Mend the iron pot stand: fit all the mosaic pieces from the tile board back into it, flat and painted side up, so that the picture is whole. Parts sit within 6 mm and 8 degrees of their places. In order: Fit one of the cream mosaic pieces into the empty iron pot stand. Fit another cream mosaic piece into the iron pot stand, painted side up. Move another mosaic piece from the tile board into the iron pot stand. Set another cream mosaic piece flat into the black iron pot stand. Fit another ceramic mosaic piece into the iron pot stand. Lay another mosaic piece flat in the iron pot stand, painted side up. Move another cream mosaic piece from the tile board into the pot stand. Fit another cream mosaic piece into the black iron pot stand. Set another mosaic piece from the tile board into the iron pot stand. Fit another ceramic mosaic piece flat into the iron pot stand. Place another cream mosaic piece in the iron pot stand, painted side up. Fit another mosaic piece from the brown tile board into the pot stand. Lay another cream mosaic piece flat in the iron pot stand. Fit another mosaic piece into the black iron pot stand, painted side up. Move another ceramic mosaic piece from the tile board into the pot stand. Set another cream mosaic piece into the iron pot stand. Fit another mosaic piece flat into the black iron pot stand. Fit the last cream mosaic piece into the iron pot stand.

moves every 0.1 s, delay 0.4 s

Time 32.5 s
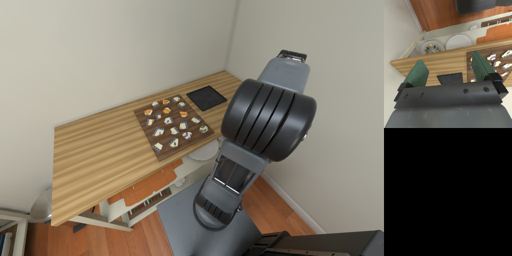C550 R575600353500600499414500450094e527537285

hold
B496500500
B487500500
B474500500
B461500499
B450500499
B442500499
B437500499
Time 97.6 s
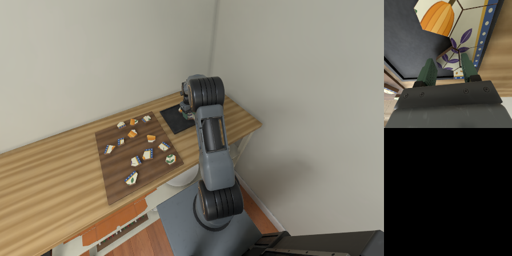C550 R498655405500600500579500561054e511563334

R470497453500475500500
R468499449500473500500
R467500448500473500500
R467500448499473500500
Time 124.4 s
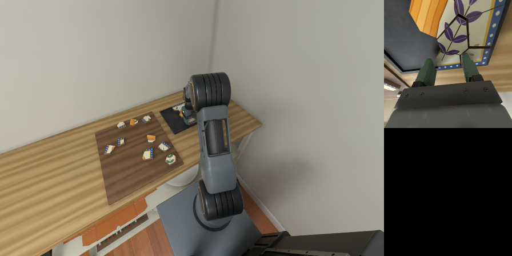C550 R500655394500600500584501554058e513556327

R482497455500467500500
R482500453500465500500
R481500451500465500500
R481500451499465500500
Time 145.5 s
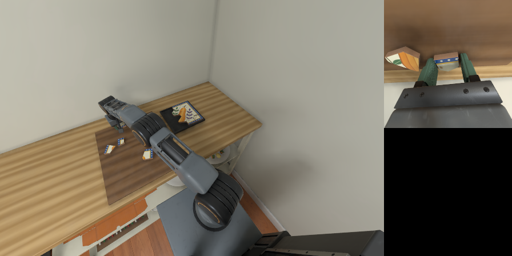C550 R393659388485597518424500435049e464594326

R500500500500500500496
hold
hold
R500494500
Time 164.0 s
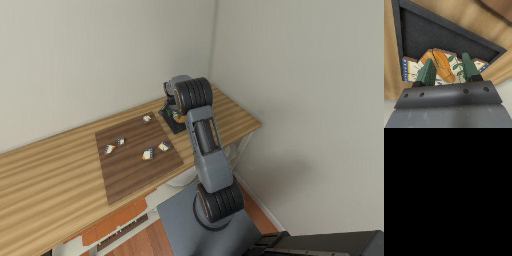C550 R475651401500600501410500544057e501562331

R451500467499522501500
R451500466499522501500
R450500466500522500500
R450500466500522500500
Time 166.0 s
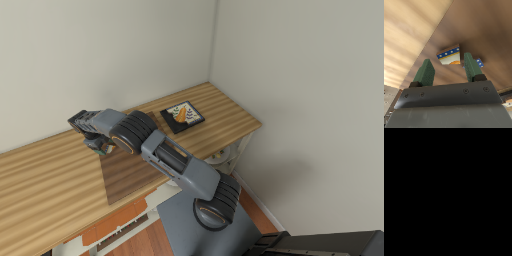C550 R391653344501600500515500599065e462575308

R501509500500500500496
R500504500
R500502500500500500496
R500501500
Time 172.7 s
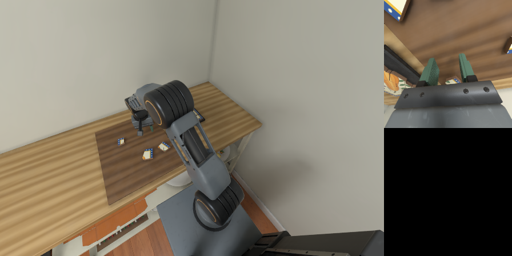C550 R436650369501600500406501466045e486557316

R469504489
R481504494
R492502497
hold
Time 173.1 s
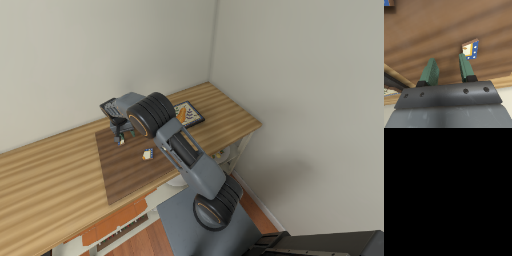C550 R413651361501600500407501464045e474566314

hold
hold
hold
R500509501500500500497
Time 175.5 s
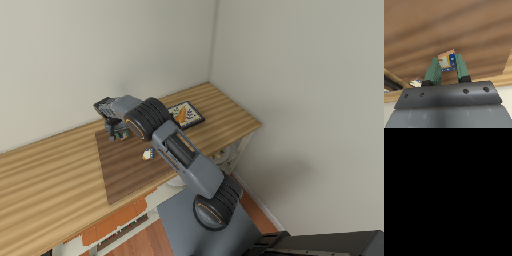C550 R410650365501600500408501461032e471570316

R541500544501496500500
R541500544500497500500
R541501543500497500500
R540502543500496499500
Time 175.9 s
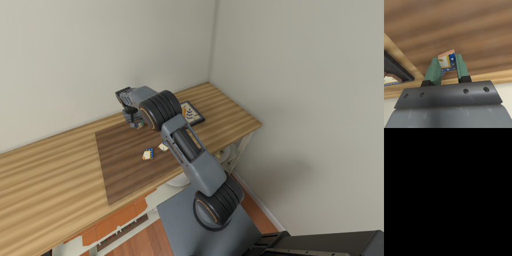C550 R427649383500600499411500455032e479569323

R536505539500496499500
R531507534500497500500
R523507524501498500500
R514506514
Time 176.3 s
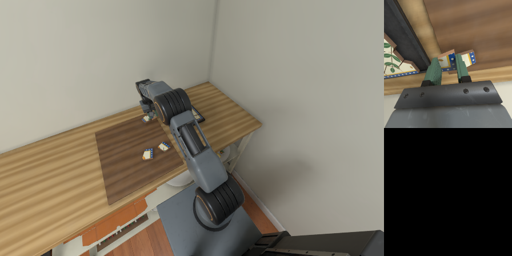C550 R446650403500600499413500450032e488574335

R506503506
hold
hold
hold
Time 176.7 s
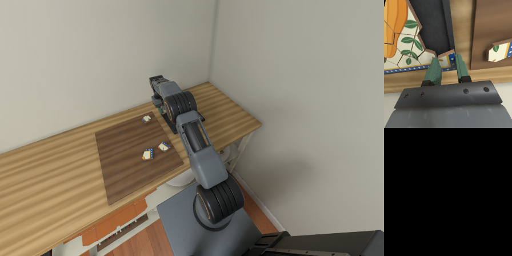C550 R456652414500600500415500447032e491580340

R499504500
R499507500
R500506500
R502503500
R502503500
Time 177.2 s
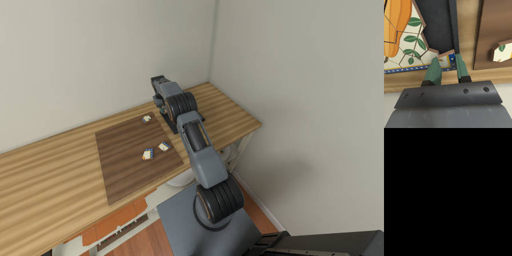C550 R457653415500600500415500447032e492581341

R501504500
R499504500
R498502500500500500510
R498500500500500500508
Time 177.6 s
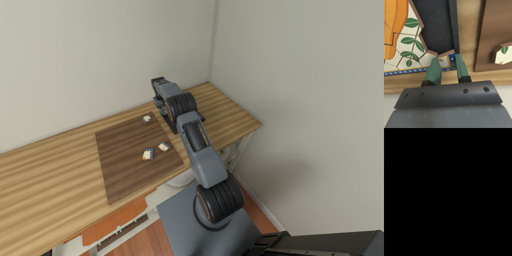C550 R457655415500600500415500447032e492582341

hold
hold
hold
hold
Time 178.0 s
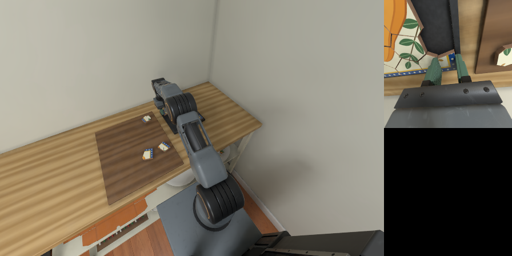C550 R457656415500600500415500447032e491583342

R500494501
R499489500500500500523
R493487496500499500500
R484489491500497500500
R468492483500493500500
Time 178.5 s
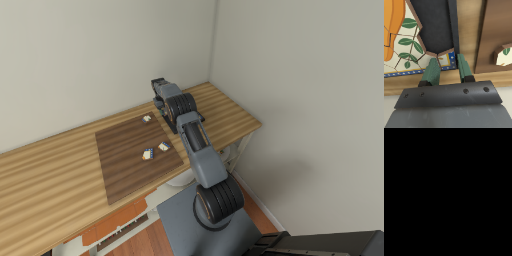C550 R457656415500600500415500447040e491583342

R455496476500490500500
R451501474500490500500
R456504476500491500500
R468504483500494500500
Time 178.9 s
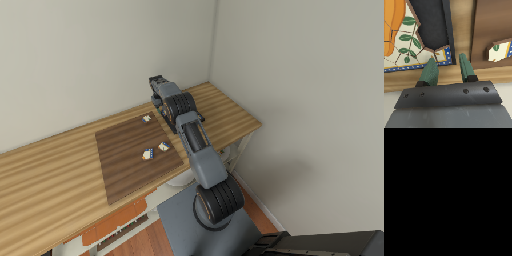C550 R454652413500600500416500446051e490581340

R480504489500496500500
R491502496
hold
R500500500
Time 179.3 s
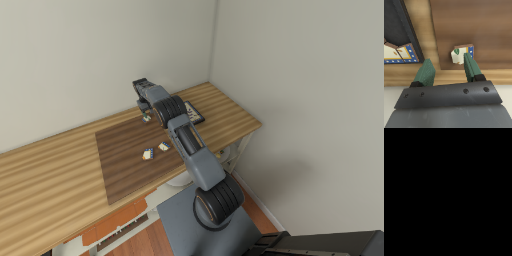C550 R435651403501600500424501435063e482582336

hold
R500501500499500500497
R500508500
R500515500
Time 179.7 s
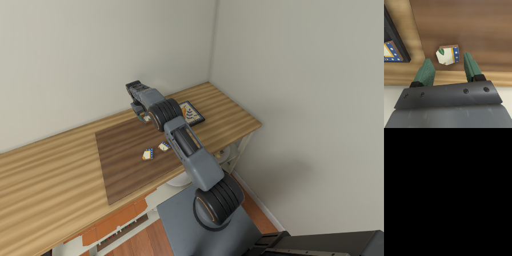C550 R429652401501600500427501432063e479584335

R500515500500499501500
R500509500500499501496
R501504500
R500502500500500500496
R500501500
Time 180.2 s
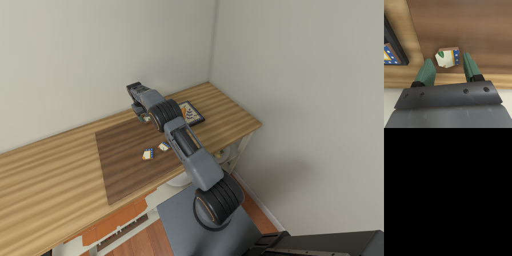C550 R429657400501600499427500432060e478586335

R500500500500500500496
R500500500
R500500500500500500496
R500499500
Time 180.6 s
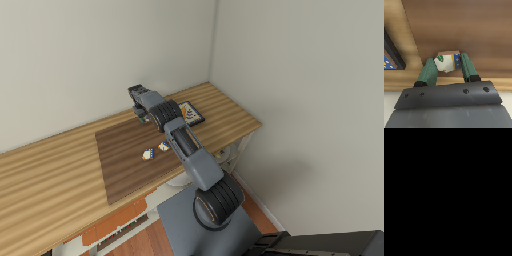C550 R429658400500600499427499431052e478586336

R500494500
R501487500
R507482501500501500500
R515481502500503500500
R528485505500505500500
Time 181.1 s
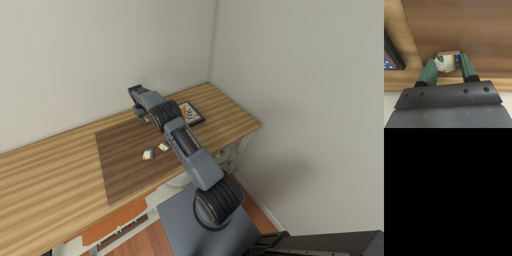C550 R429658400500600499427499431050e478586336

R540490507500506500500
R548496508500507500500
R550500509500508499500
R546504508500508499500
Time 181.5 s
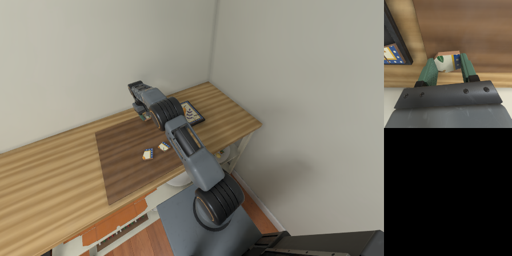C550 R434651401500600499425499433050e482579334

R540507507500506500500
R529507504500504500500
R518505503500503499500
R508503501
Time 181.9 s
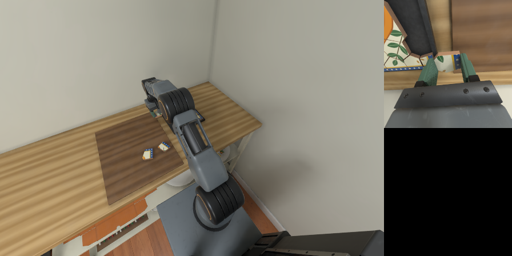C550 R451650404500600499420500441050e490572335

hold
R500500500
hold
hold
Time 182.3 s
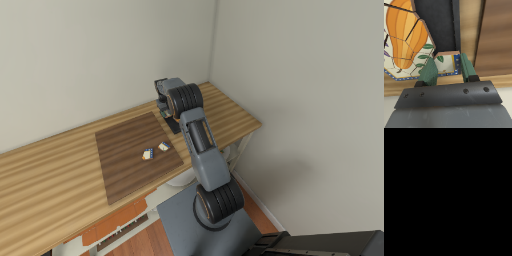C550 R464652406500600499416500446050e496570335

R500504500500500501500
R500507501
R501506502500500501500
R501502502
R501502501
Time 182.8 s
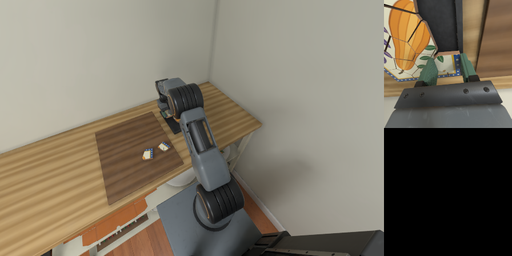C550 R465653406500600499415500447050e496570336

R500504501
R500504500
R499502500500500500510
R499500500500500500507
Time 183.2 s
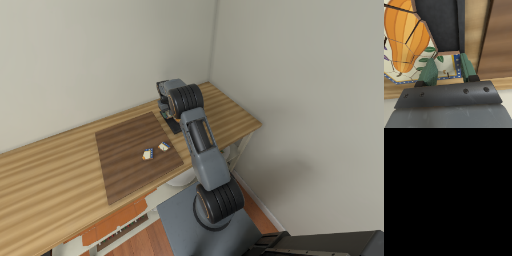C550 R465655407499600499415499447050e496571336

hold
hold
hold
hold
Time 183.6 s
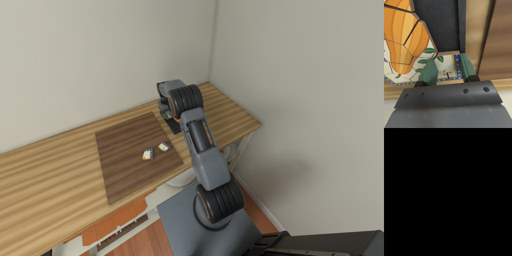C550 R465656407499600499415499447051e496571337

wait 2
R500494500
R500489499500501500510
R500486494500504500500
R500488486500509500500
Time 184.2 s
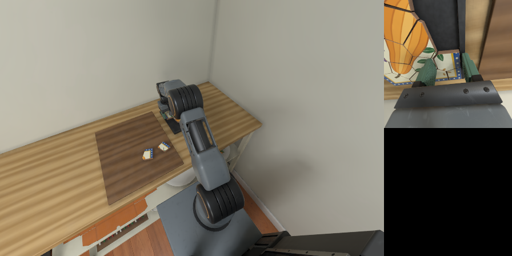C550 R465656407499600499415499447057e496571337

R500491472500518500500
R500495460500526500500
R500497452500531500500
R501499450500533500500
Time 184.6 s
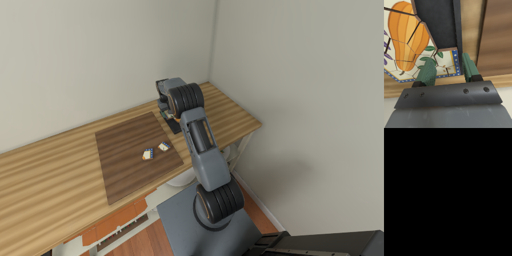C550 R465652405499600500413499450057e496569335

R501500449499534500500
R500500448499534500500
R500500448499534499500
R500501448499534499500
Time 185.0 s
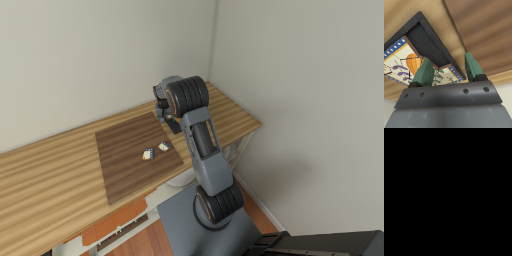C550 R465650388499600500401499487067e498558325

R500503453499531500500
R500505460499526500500
R501505472499519500500
R500504483500512500500
